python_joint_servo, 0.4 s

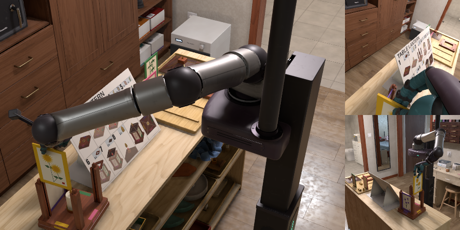R joints -80 74 -56 54 10 75 134, 509 443 1206, 40 7 -91, 22 -98 2, 0, tips 16 39 125, 24 54 125, 9 52 125, -10 43 56, -22 41 51. Torso joints 978. Base. Camera -347 1221 2148, 39 -70 -60, -88 -48 0
arm.servo_j([-1.401, 1.298, -0.970, 0.939, 0.181, 1.317, 2.344])
arm.gripper.move(0.000)
arm.move_thumb(0.016, 0.039, 0.125)
arm.move_index(0.024, 0.054, 0.125)
arm.move_middle(0.009, 0.052, 0.125)
arm.move_ring(-0.010, 0.043, 0.056)
arm.move_little(-0.022, 0.041, 0.051)
torso.move(0.978)
base.move(0.000, 0.000, 0.000)

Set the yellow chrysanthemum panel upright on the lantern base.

arm.servo_j([-1.400, 1.314, -0.963, 0.942, 0.186, 1.302, 2.353])
arm.move_thumb(0.015, 0.057, 0.118)
arm.move_index(0.022, 0.047, 0.122)
arm.move_middle(0.005, 0.041, 0.119)
arm.move_ring(-0.011, 0.042, 0.057)
arm.move_little(-0.021, 0.041, 0.052)
